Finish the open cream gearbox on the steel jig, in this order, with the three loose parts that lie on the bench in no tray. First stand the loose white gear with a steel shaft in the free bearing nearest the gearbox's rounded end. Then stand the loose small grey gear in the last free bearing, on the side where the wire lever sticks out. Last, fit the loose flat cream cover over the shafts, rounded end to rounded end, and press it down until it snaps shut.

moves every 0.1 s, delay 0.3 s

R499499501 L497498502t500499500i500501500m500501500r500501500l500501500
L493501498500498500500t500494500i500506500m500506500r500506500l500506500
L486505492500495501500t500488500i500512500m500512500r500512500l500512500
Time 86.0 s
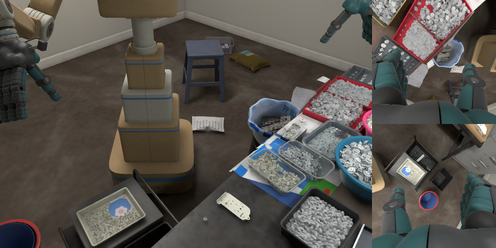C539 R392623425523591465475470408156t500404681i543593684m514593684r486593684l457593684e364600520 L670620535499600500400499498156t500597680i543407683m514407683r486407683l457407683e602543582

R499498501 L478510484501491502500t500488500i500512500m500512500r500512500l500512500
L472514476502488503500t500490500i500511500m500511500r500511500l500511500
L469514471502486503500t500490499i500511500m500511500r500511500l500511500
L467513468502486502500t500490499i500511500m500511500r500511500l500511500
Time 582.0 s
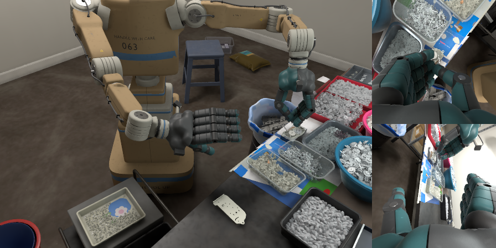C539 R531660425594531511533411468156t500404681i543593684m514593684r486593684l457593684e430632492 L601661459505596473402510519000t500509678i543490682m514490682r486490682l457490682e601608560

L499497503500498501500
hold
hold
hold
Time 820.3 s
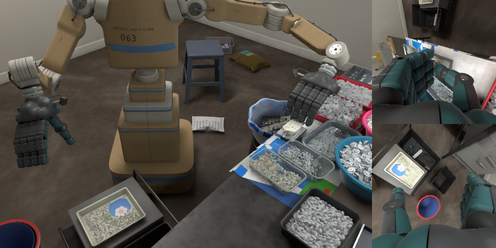C539 R392670426522587457475462411156t500404681i543593684m514593684r486593684l457593684e356659519 L611667467449568448547573549000t500515679i543489684m514489684r486489684l457489684e601609571

hold
L499497501501500499500
L499498501501500499500
L498498502501500499500
L498497502
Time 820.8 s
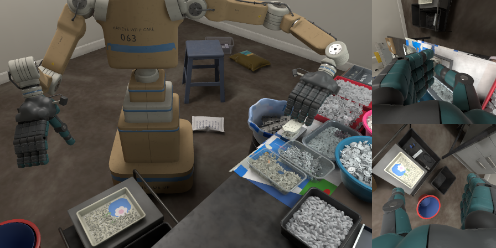C539 R392670426522587457475462411156t500404681i543593684m514593684r486593684l457593684e356659519 L611667467449569448548573549000t500515679i543489684m514489684r486489684l457489684e601609572

L499497502500500498500
L499497502501500498500
L498497502
L498497501500500499500
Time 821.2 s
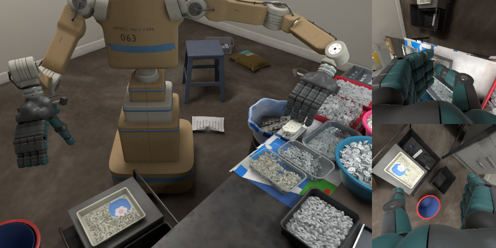C539 R392670426522587457475462411156t500404681i543593684m514593684r486593684l457593684e356659519 L611667466450570449548571551000t500515679i543489684m514489684r486489684l457489684e601609571

L498498501500500499500
L498498502501500499500
L498498502501500499500
hold
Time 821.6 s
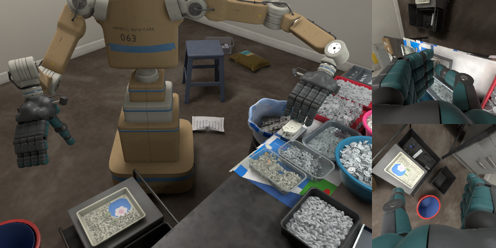C539 R392670426522587457475462411156t500404681i543593684m514593684r486593684l457593684e356659519 L611667466451572450550570551000t500515679i543489684m514489684r486489684l457489684e601608571

L499497502500500499500
hold
hold
hold
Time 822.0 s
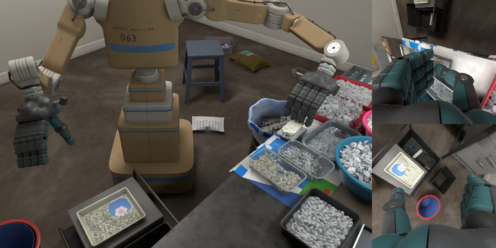C539 R392670426522587457475462411156t500404681i543593684m514593684r486593684l457593684e356659519 L611667466452573451551569552000t500515679i543489684m514489684r486489684l457489684e601608571

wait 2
L498498502
L498499502
hold
L499498502
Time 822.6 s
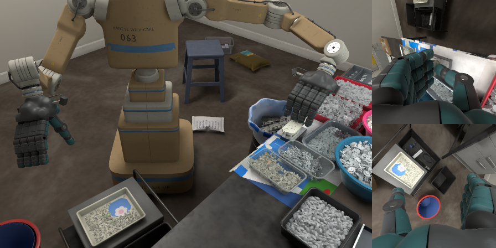C539 R392670426522587457475462411156t500404681i543593684m514593684r486593684l457593684e356659519 L611667466453573451551568552000t500515679i543489684m514489684r486489684l457489684e601607571

L499498502
hold
L499499502
hold
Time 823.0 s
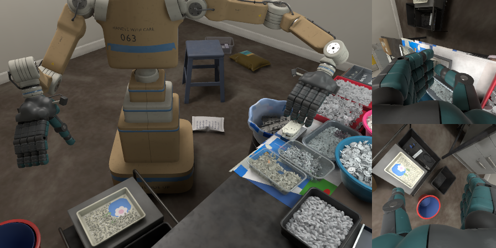C539 R392670426522587457475462411156t500404681i543593684m514593684r486593684l457593684e356659519 L611667466453573451551568552000t500515679i543489684m514489684r486489684l457489684e601608571

hold
L499498502
hold
L498499502
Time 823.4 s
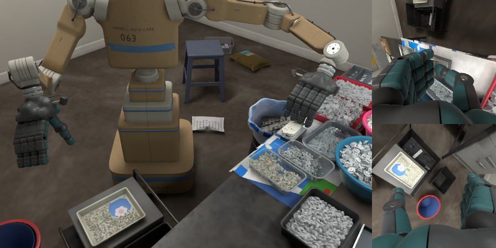C539 R392670426522587457475462411156t500404681i543593684m514593684r486593684l457593684e356659519 L611668466453573451551568552000t500515679i543489684m514489684r486489684l457489684e601608571

hold
hold
hold
Lt500497499i500502499m500502499r500502499l500502499
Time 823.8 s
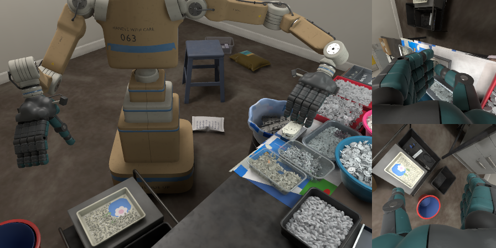C539 R392670426522587457475462411156t500404681i543593684m514593684r486593684l457593684e356659519 L611668466453573451551568552000t500515679i543489684m514489684r486489684l457489684e601608571

Lt500501500i500501500m500501500r500501500l500501500
Li500499500m500499500r500499500l500499500
Lt500502500i500498500m500498500r500498500l500498500
Lt500502500i500497500m500497500r500497500l500497500
Lt500503500i500497500m500497500r500497500l500497500
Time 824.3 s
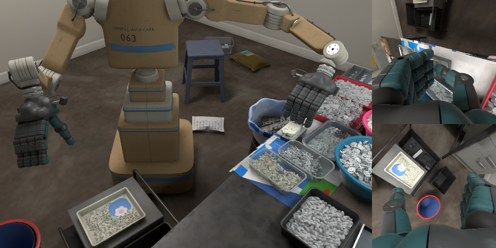C539 R392670426522587457475462411156t500404681i543593684m514593684r486593684l457593684e356659519 L611668466453573451551568552001t500516679i543489684m514489684r486489684l457489684e601608571

Lt500506501i500493500m500493500r500493500l500493500
Lt500504501
Lt500503501
Lt500502501
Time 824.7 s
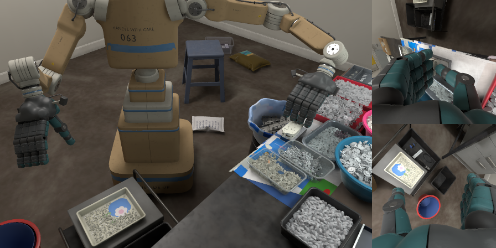C539 R392670426522587457475462411156t500404681i543593684m514593684r486593684l457593684e356659519 L611668466453573451551568552005t500517679i543487684m514487684r486487684l457487684e601608571

L499497502
hold
hold
L499496502t500501500
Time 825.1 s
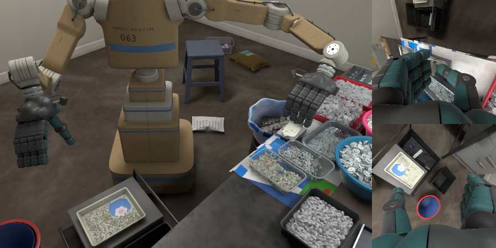C539 R392670426522587457475462411156t500404681i543593684m514593684r486593684l457593684e356659519 L611668466453573451551568552015t500521680i543481684m514481684r486481684l457481684e601608571

L499495502
L500495504
L502494505
L503491506
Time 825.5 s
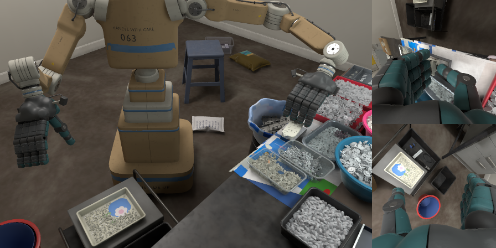C539 R392670426522587457475462411156t500404681i543593684m514593684r486593684l457593684e356659519 L611668466453573451551568552016t500522680i543480684m514480684r486480684l457480684e601608571

L503489507
L504487509
L503488507
L501493505
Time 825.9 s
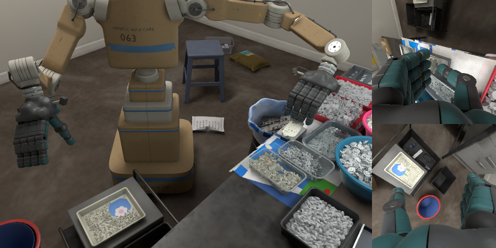C539 R392670426522587457475462411156t500404681i543593684m514593684r486593684l457593684e356659519 L612667467453573451551568552016t500523680i543480684m514480684r486480684l457480684e601606572

hold
hold
hold
R499495501 L498494502
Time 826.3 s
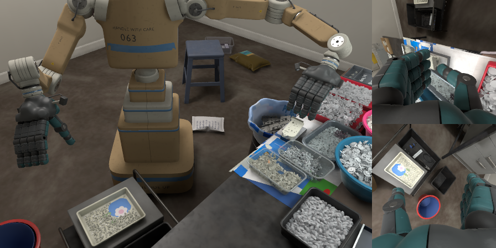C539 R392670426522587457475462411156t500404681i543593684m514593684r486593684l457593684e356659519 L614663469453573451551568552016t500523680i543480684m514480684r486480684l457480684e602602572

R499488501e505490497 L498487502e499499497
R499479501e506481498 L498479502e499494498
R499474501e507477498 L499474503e499490498
R499476502e506478498 L499476504e499491497
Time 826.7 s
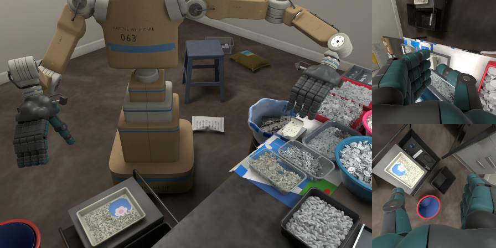C539 R392669426522587457475462411156t500404681i543593684m514593684r486593684l457593684e356659519 L614662469453573451551568552016t500523680i543480684m514480684r486480684l457480684e602602572

R499481501e507480499 L498479502e499494496
R499489501e508485501 L498486501e498499495
hold
hold
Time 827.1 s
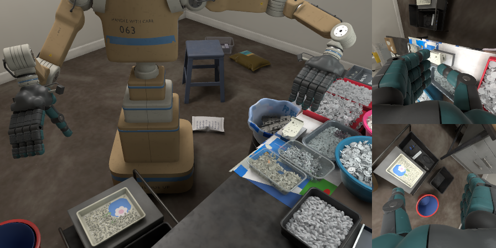C539 R392659426522587456475462411156t500404681i543593684m514593684r486593684l457593684e357650519 L614652470453573451551568552016t500523680i543480684m514480684r486480684l457480684e602595573

L499498502
hold
hold
R499498501
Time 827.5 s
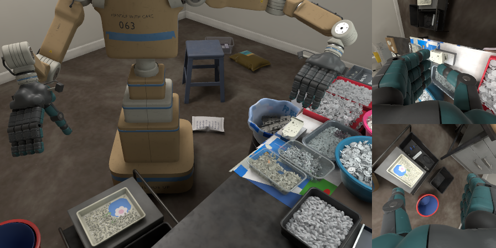C539 R392658426522588457475462411156t500404681i543593684m514593684r486593684l457593684e358646520 L614650469453573451551568552016t500523680i543480684m514480684r486480684l457480684e601594573

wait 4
L496498499503500497500t500504500i500497500m500497500r500497500l500497500
L493499496506500494500t500509500i500491500m500491500r500491500l500491500
L490500493508500492500t500512500i500488500m500488500r500488500l500488500
L489501491510500490500i500491500m500491500r500491500l500491500
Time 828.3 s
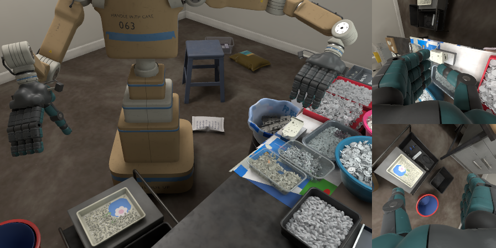C539 R392658426522587457475462411156t500404681i543593684m514593684r486593684l457593684e358646520 L614650469453573451551568552016t500523680i543480684m514480684r486480684l457480684e601593573

L490501490511500489500
L490501490511500489500
L489502491511500489500
L489503491511500489500
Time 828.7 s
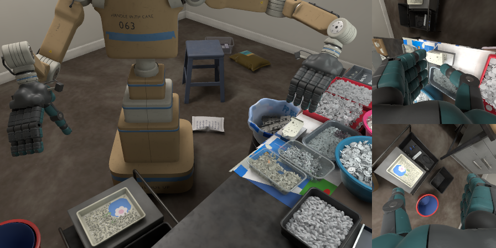C539 R392658426522587457475462411156t500404681i543593684m514593684r486593684l457593684e358646520 L611652466461583461558555560036t500532681i543470684m514470684r486470684l457470684e601596568

L488505490511500489500
L488507489511500489500
L488508489511500489500
L488508491510500489500
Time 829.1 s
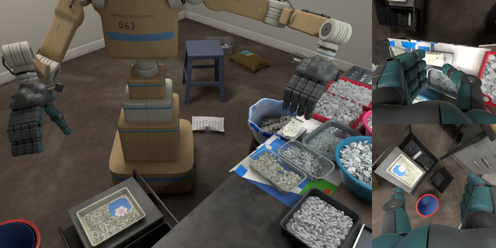C539 R392658426522587457475462411156t500404681i543593684m514593684r486593684l457593684e358646520 L607654461476594476565534567041t500535680i543468684m514468684r486468684l457468684e597603556

L489506493508500491500
L492504495506500493500
hold
L498500501501500499500
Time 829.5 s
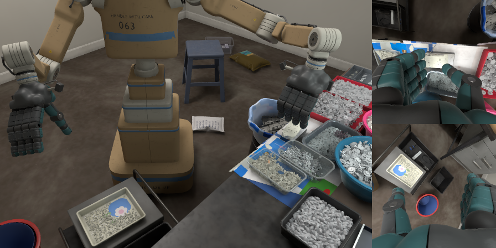C539 R392658426522587457475462411156t500404681i543593684m514593684r486593684l457593684e358646520 L603658456492599492569512571041t500535680i543468684m514468684r486468684l457468684e589613541

hold
hold
hold
hold
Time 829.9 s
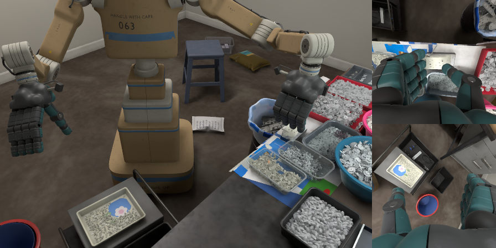C539 R392658426522587457475462411156t500404681i543593684m514593684r486593684l457593684e358646520 L601659455498600497569503572041t500535680i543468684m514468684r486468684l457468684e585616535

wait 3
L499501501500498500500
L500505500500496500500
L500507499500496500500
L500506499500496500500
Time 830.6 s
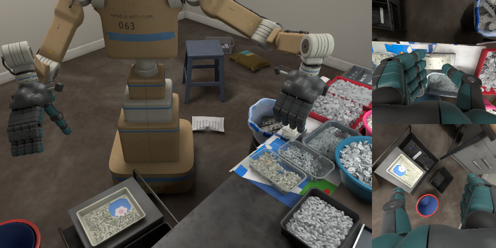C539 R392658426522587457475462411156t500404681i543593684m514593684r486593684l457593684e358646520 L601660455498600497569504572041t500535680i543468684m514468684r486468684l457468684e585616535

hold
hold
L499498502
hold
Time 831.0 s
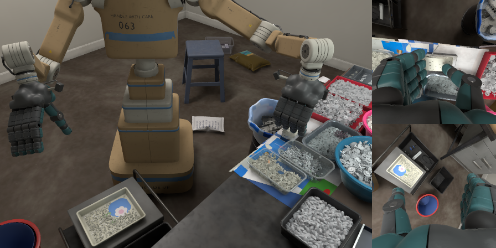C539 R392658426522587457475462411156t500404681i543593684m514593684r486593684l457593684e358646520 L601663454498600498565503576041t500535680i543468684m514468684r486468684l457468684e584617534

hold
hold
hold
hold
hold
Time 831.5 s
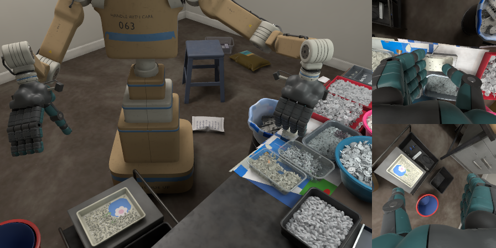C539 R392658426522587457475462411156t500404681i543593684m514593684r486593684l457593684e358646520 L601663454498600498565503576041t500535680i543468684m514468684r486468684l457468684e584618534

hold
hold
L499498501
L499499501
L499500501
L500500502
hold
L499498501
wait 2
